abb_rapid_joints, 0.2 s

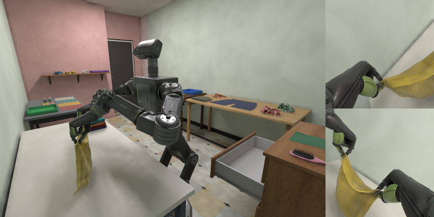R joints 62 45 -67 138 24 -80 76, 445 -74 1054, 33 24 -91, 92 15 37, 0, tips 15 41 125, 16 55 126, 6 45 63, -10 43 56, -22 42 51. L joints 72 48 -66 125 41 -81 57, 500 138 1062, 23 0 -97, -95 22 -22, 0, tips 15 -42 122, 17 -57 124, 6 -45 63, -10 -43 56, -22 -42 51. Torso joints 461. Base. Camera 566 848 1370, -56 -78 -27, -81 59 -2
T_ROB_R: MoveAbsJ [62.1,45.4,-66.7,138.1,24.4,-80.1,76.1], vmax, fine, tool0;
T_ROB_R: g_MoveTo 0.0;
T_ROB_R: Set_thumb [15.2,41.1,125.0];
T_ROB_R: Set_index [16.1,54.5,126.3];
T_ROB_R: Set_middle [6.2,45.1,62.7];
T_ROB_R: Set_ring [-10.1,42.7,56.0];
T_ROB_R: Set_little [-21.8,41.6,51.0];
T_ROB_L: MoveAbsJ [71.6,47.6,-66.0,124.6,41.1,-81.0,57.3], vmax, fine, tool0;
T_ROB_L: g_MoveTo 0.0;
T_ROB_L: Set_thumb [14.6,-41.9,122.4];
T_ROB_L: Set_index [16.5,-57.4,124.4];
T_ROB_L: Set_middle [6.4,-44.6,62.8];
T_ROB_L: Set_ring [-10.0,-42.8,55.8];
T_ROB_L: Set_little [-21.9,-41.7,51.1];
Set_torso [461.0];
Set_base [0.0,0.0,0.0];

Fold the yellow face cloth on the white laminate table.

T_ROB_R: MoveAbsJ [63.8,47.3,-64.2,138.1,29.9,-79.4,75.3], vmax, fine, tool0;
T_ROB_R: Set_thumb [19.9,80.8,101.6];
T_ROB_R: Set_index [25.0,13.2,100.7];
T_ROB_R: Set_middle [6.2,44.3,63.3];
T_ROB_R: Set_ring [-10.2,42.8,55.8];
T_ROB_R: Set_little [-21.4,41.6,51.0];
T_ROB_L: MoveAbsJ [72.0,47.9,-65.5,128.5,40.2,-83.6,59.5], vmax, fine, tool0;
T_ROB_L: Set_thumb [19.7,-73.9,104.4];
T_ROB_L: Set_index [22.6,-25.0,105.8];
T_ROB_L: Set_middle [6.4,-44.6,63.2];
T_ROB_L: Set_ring [-10.1,-43.0,55.5];
T_ROB_L: Set_little [-21.1,-41.4,51.3];
Set_base [-0.1,-0.2,0.0];
